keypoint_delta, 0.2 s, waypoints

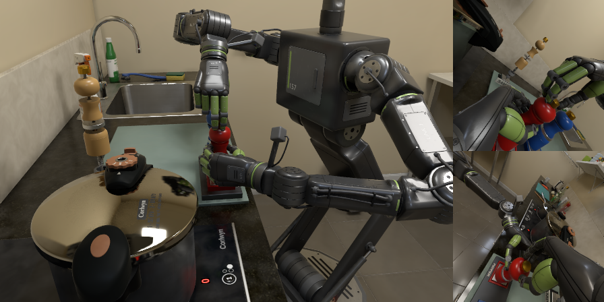R -18 292 753, -2 100 3, 0 3 -100, 31, tips 15 24 124, 23 70 125, 6 69 125, -10 40 63, -22 39 57. L -18 359 744, -20 8 98, 98 1 20, 27, tips 15 -24 124, 21 -66 125, 4 -66 125, -13 -70 122, -27 -64 110. Base. Camera 487, 0 44 90, 100 0 0

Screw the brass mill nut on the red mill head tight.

R500500499482500491519500508t500500500i500500500m500500500r500500502l500500501 L501501501485498497515499503t502469490i499519493m500510497r500506498l497502500 B500500500
